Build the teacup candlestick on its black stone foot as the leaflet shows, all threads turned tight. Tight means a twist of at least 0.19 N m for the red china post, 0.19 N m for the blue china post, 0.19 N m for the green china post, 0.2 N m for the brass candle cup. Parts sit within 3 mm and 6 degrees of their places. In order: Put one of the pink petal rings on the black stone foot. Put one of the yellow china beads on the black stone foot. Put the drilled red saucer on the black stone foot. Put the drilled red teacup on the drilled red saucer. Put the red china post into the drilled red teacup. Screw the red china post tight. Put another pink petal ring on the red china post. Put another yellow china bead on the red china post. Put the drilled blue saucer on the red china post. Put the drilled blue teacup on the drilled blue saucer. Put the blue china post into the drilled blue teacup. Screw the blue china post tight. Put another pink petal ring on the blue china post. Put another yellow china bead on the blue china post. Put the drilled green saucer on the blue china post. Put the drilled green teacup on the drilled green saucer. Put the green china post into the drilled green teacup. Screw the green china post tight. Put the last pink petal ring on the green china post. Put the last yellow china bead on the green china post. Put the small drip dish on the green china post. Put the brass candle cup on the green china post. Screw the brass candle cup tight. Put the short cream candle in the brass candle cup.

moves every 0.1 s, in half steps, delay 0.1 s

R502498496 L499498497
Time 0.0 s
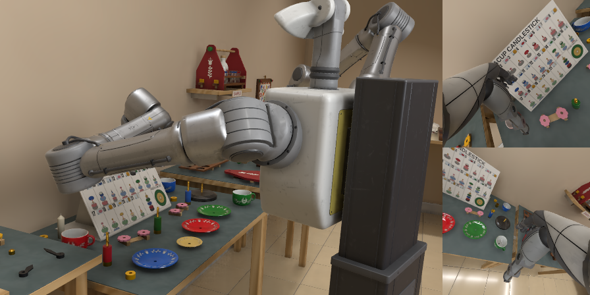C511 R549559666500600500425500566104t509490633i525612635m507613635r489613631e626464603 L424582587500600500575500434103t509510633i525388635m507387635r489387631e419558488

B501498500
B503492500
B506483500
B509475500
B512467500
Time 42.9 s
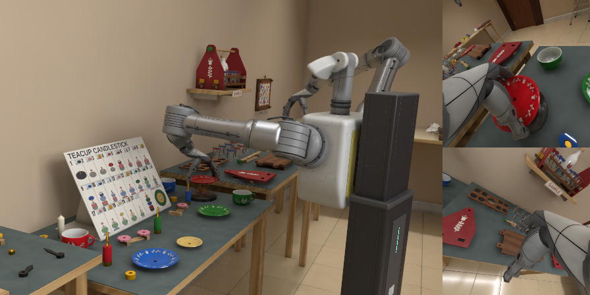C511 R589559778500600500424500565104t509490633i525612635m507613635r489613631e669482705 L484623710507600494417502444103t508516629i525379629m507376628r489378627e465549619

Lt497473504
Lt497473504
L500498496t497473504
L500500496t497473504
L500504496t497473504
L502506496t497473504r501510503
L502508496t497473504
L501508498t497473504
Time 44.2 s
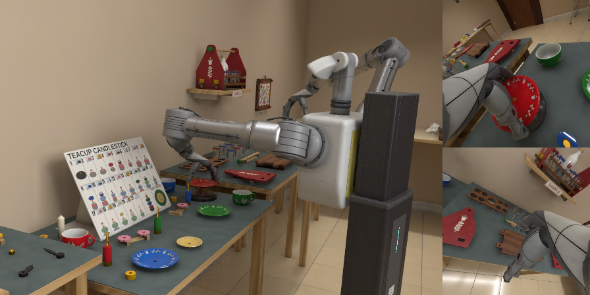C511 R589559778500600500424500565104t509490633i525612635m507613635r489613631e669482705 L484627710507600494417502444103t508516629i525379629m507376628r489378627e464551619

L502508496t497473504
Lt497473504
Lt497473504
Lt497473504
Lt497473504
Lt497474504i498516504r501510503
L499500497t498488503i499507503m500503501r500505502
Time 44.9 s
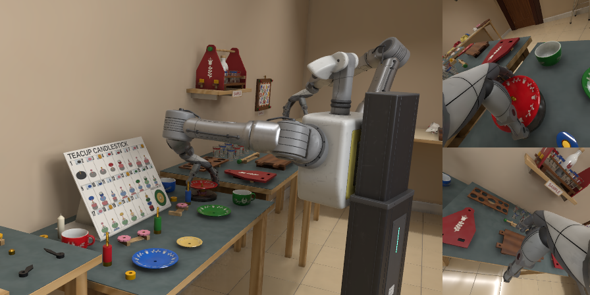C511 R589559778500600500424500565104t509490633i525612635m507613635r489613631e669482705 L484629710507600494417502444103t508516629i525379629m507376628r489379627e465552619

Lt500500499i500499500m500499500r500499500
hold
Lt500500499i500500499m500499499r500499499
Lt500501500i500500499m500499499
Lt500502500i500499499m500499498r500499498
Lt499507499i499495496m500495496r500495496
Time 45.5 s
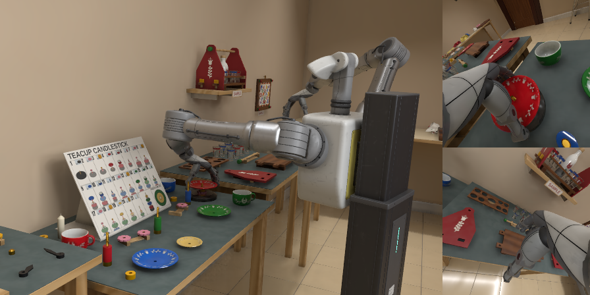C511 R589559778500600500424500565104t509490633i525612635m507613635r489613631e669482705 L484629710507600494417502444103t508518628i526377628m506374627r489376626e465553619

Lt498513495i499491493m500491493r500491493
Lt499511494r500491493
Lt499506496m500496497r500495496
L501484498t500501498m500500501
L501464498m500502502e503476504
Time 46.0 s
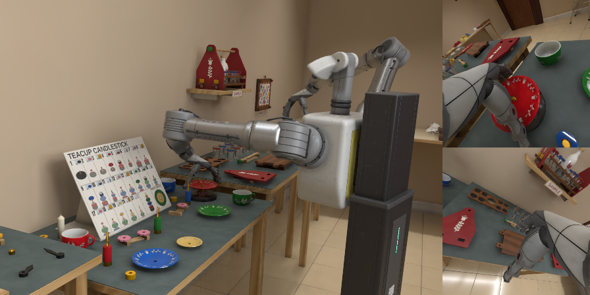C511 R589559778500600500424500565104t509490633i525612635m507613635r489613631e669482705 L484629710507600494417502444103t506532622i525368621m506365620r489367618e465553619

L502450496
L502446496
L499458497
L499480497
hold
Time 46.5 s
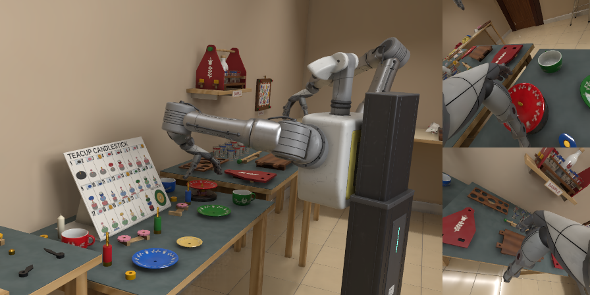C511 R589559778500600500424500565104t509490633i525612635m507613635r489613631e669482705 L484618710507600494417502444103t506532621i525367621m506367622r489367618e464546618

hold
hold
Lt500499501i500501502
Lt501495504i500506506m500503503r499511505
Lt501487508i501512509m500510508r498548505
Lt502482509i501517511m500516511r499582478
